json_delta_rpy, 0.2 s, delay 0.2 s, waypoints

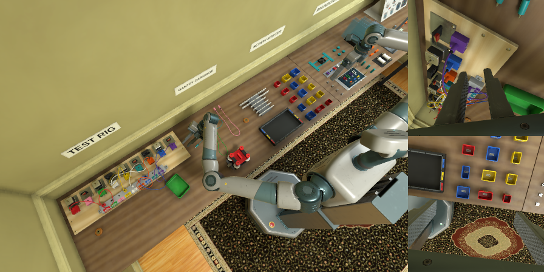R 438 -459 403, 0 0 -100, 0 -100 0, 128. L 698 474 136, 14 62 -77, -80 -39 -46, 27. Base. Camera 243 668 1353, 32 -24 -92, -59 -81 0

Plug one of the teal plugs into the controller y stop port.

{"right": {"position": {"x": 0.8, "y": -0.5, "z": -0.5}, "rotation": {"roll": 0.0, "pitch": -0.1, "yaw": 0.0}}, "left": {"position": {"x": -1.7, "y": -32.6, "z": -10.1}, "rotation": {"roll": 5.2, "pitch": 10.9, "yaw": -2.5}}, "base": {"forward": 0.0, "left": 0.5, "turn_left": 0.0}}
